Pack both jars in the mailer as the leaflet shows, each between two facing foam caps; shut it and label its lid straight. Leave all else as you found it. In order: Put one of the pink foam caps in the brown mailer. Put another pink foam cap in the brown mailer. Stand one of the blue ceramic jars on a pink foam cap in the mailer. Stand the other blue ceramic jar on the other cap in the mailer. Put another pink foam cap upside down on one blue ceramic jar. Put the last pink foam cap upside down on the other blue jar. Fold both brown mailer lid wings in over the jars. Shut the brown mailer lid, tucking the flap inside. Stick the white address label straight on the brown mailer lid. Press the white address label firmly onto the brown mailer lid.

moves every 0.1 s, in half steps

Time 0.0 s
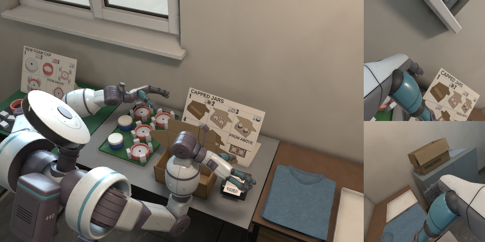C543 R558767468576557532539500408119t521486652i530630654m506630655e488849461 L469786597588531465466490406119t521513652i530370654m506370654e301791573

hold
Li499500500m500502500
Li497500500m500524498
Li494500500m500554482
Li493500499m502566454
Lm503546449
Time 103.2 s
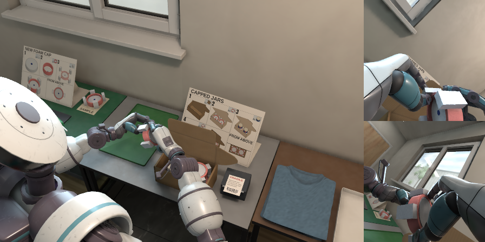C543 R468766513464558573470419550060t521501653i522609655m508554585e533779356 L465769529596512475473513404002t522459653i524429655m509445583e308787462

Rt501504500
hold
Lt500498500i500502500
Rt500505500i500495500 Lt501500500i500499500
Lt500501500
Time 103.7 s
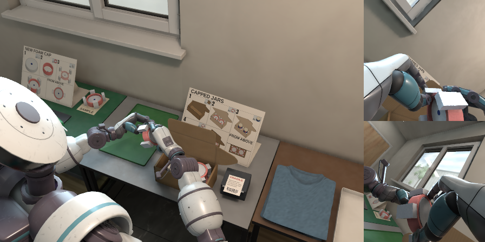C543 R468766513464558573471419550057t522503653i521608655m508554584e533779356 L465769529596512475473513404004t522460653i524428655m509445583e308787462

hold
Lt500501500i500499500
Lt500501500i500499500
Rt500505500i500494500 Lt500505500i499494500m500500501
Lt500507500i499491500m500500503
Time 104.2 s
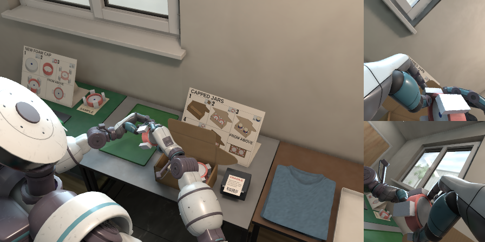C543 R468766513464558573471419550056t521504653i521606654m508554584e533779356 L465769529596512475473513404009t522464653i524424655m509445584e308787462

Li499492500m500499504
Lt499502500m499498504
Lt500499500m500500503
Lm500500503
L494504504t500499500
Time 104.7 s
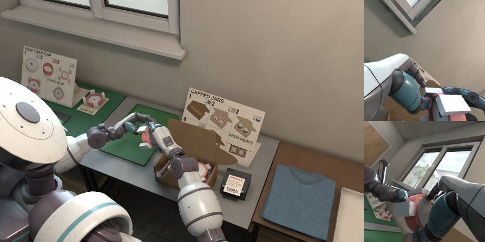C543 R468766513464558573471419550055t521504653i521606654m508554584e533779356 L465769529596512475473513404016t522467653i523417655m509444589e308787462

L482514510m500500502
L468524518m500500502
R498500500 L456530523
L458528523510500502500t500503500i500497500m500501502
L472516520526500508500
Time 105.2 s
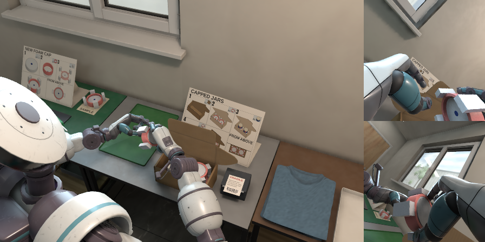C543 R468765513464558573470419550055t521504653i521606654m508554584e533779356 L456775534596514476473517405017t521468653i523416655m509445592e296771473

R504504500500498496500 L488504516540502513500t500502500i499498500
R508510502498496490500e528470506 L496498512550504517500
R516518504496492480500e544452513 L498494510554506517500
R520526506494486472500e546446521 L500494510554508519500
R524536506494480464500 L500496510554510519500
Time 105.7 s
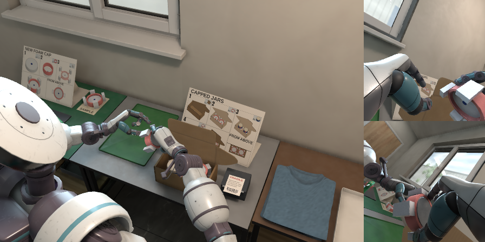C543 R472770514469565569455426549055t521504653i521605654m508554584e540772358 L455776537591537483465552422019t521469653i522415655m509445593e293757484

R524538506493476458500 L500496512556510519500
R524546504493474454500 L500500510556510517500
R524552504491472452500 L500500510554512517500
R524556504491470452500 L502502510554512517500
R528556508491470452500 L502502514554512517500
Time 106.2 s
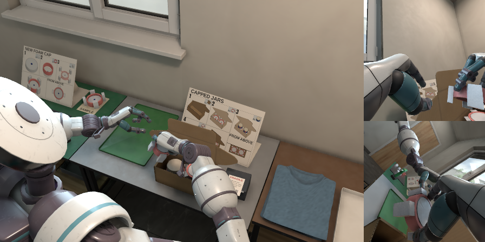C543 R478784514483579559419455537055t521505653i521605654m508554584e546762367 L455776540584555498450576458019t521469653i522415655m509445593e293744494

R530558510489472454500 L502508514552510517500
R530554514489474454500 L502508516548508515500
R528550514489476456500 L502508512538506511500
R524544514491480458500e507460556 L502506510526504508500
R518536512492484466500 L500504504514504506500
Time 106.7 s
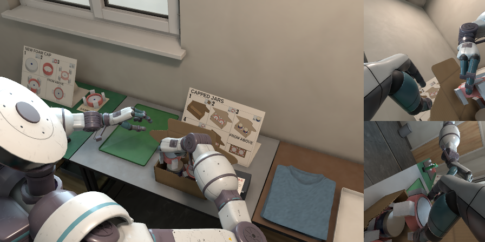C543 R487797517503586552402492520055t521505653i521605654m508554584e548754380 L455779544578561513440579488019t521469653i522415655m509445593e295740498

R510528508494490478500 L500500502506502502500
R506520504494494488500
hold
hold
hold
R500500500
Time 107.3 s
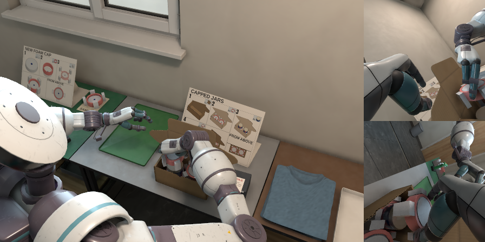C543 R488800518508587549401500516055t521505653i521605654m508554584e548751385 L455779544578561514440579489019t521469653i522415655m509445593e295739498

R500502502
R502508508502504502500
R502516516502508502500
R502528516502508502500
R500538512
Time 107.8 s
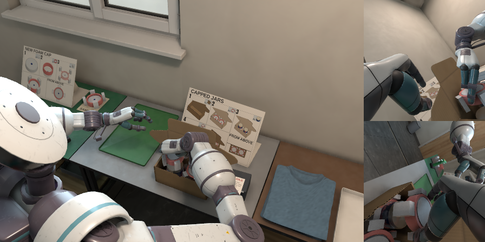C543 R488804521509586550402498520055t521505653i521605654m508554584e546753386 L455779544578561514440579489019t521469653i522415655m509445593e295739498

R502550504500502502500
R502550502t499505500i501496500
R500544498
R500536500
R500526500
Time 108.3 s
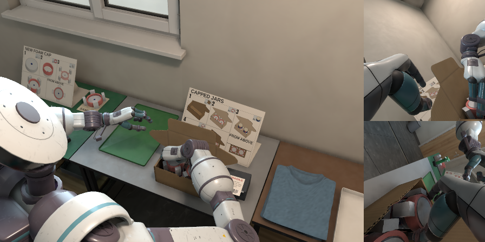C543 R488815521508586550402497520054t520505653i522605654m508554584e543758385 L455779544578561514440579489019t521469653i522415655m509445593e295739499

R500522500
hold
Rt500503500i500497500
Rt501501500i500499500
R502502500t501500500i500501500
Rt500499500
R504502500t500499500i500501500
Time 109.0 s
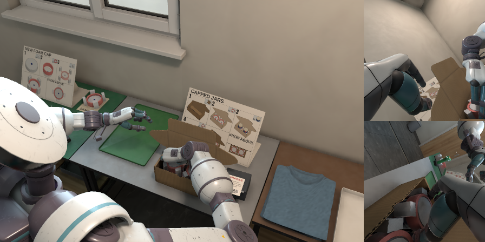C543 R489818521508586550402498521056t520504653i521607654m508554584e542759385 L455779544578561514440579489019t521469653i522415655m509445593e295739498

Rt500498500i500501500
R504500500t500496500i500503500
Rt501493500i501508500m500500503
Rt501495500i500508500m500500505
Rm500500506
